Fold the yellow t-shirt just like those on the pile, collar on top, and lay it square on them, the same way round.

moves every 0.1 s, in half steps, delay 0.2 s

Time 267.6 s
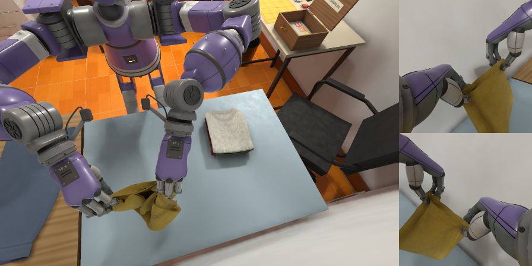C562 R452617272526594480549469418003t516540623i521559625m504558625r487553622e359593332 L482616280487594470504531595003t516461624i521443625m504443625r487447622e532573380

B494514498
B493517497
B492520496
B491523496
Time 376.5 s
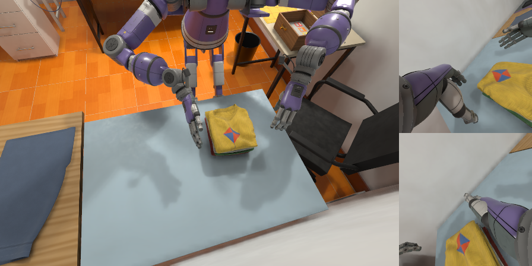C562 R519647345593531479472521406029t555604574i527643597m504653602r483645597e420632422 L577644351487598485533518593083t515503624i521404626m504404625r488403622e635586440

R500500497482480510500 L511498514497504503500r500499500
R501500499482478510500 L511498514496504501500t500501500i500499500m501499500r500498500
R500500497480478511500 L510498516496504501500
R500500497480478511500 L508498514t500501500i500499500m500498500
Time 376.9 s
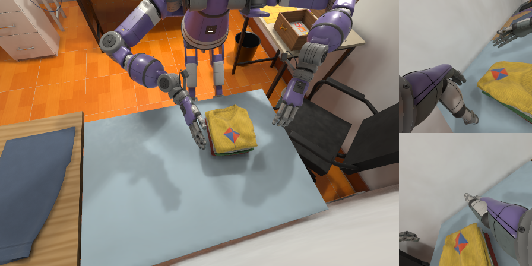C562 R519647345593536489487505401029t555604574i527643597m504653602r483645597e419627421 L580643354485597483535521591086t515504624i521402626m503403625r488402622e638587445

R500500497480480511500 L510498513497502503500r500499500
R500500497480480511500 L508498514496504501500t500502500i500499500r500499500
R501500499482478510500 L508498514496504501500m500499500
R500498497482478510500 L508498511497504503500i500499500m500499500r500499500
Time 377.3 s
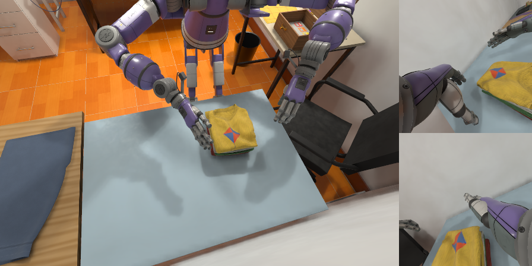C562 R519648345590543498503489401029t555604574i527643597m504653602r483645597e419618417 L582643357484597481537524590089t515505624i521401626m504401625r488401622e640589449

R500500497480480511500 L508498511497504503500r500499500
R501504499480480511500 L508498511t500501500i500499500m500499500r500498500
R501504499480478511500e519470482 L507498513497504500500m500499500
R501502496480478511500 L507498510496504501500i500499500m500498500
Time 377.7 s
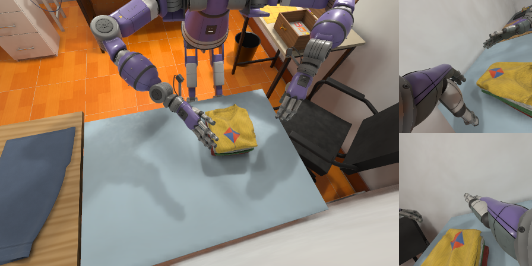C562 R519648345587550505520475405029t555604574i527643597m504653602r483645597e422607412 L583642360482596479539527588091t515506624i521400626m504400625r487400622e642590453

R503504497481478513500 L507500510497504503500
R504504499481480513500 L506502511497504503500t501501500i500499500r500499500
R503502497480480511500 L506498509496504501500
R503504497482478510500 L506498509496502501500t500501500i500499500m500499500r500498500
